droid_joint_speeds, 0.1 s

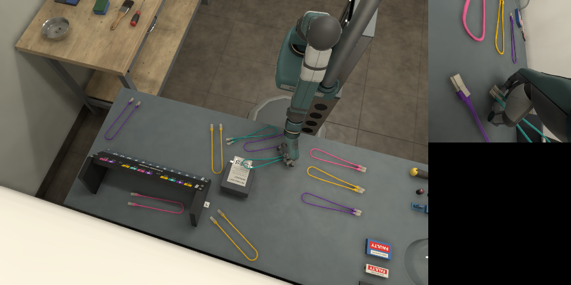R joints -95 40 132 -34 -43, 28 465 841, 39 24 -89, -62 78 -6, 13, tips 17 26 107, 18 63 108, 6 43 74. Torso joints 667. Base. Camera 126 938 2090, 16 -35 -93, -95 -29 -5

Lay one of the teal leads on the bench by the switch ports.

[0.00, 0.00, 0.00, 0.00, 0.00, 0.88, 0.000, 0.028, 0.002, 0.000, -0.027, -0.007, 0.000, 0.001, -0.011, 0.000, 0.000, 0.000, 0.00]
